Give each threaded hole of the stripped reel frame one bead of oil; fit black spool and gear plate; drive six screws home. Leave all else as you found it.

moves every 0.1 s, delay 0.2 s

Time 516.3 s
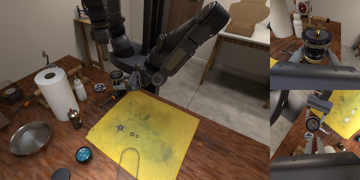C544 R468593399506600498526497403011e470531478 L475635401409534525527501596069e573552400

R498499503496440501500
R498500503496441501500
R498500502496439501500
R498499501496440501500
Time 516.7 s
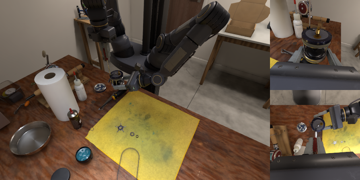C544 R467593399506600498592493460011e464531479 L475635401409534525527501596069e573552400

R498499501496440501500
R499499501496440502500
R499499501496440502500e491503497
R499499500496440501500
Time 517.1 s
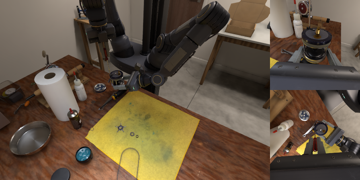C544 R467593399507600498588495547011e457531479 L475635401409534525527501596069e573552400

R499500500496439501500
R499500500496441501500
R500499500496441501500
R500499500496440501500
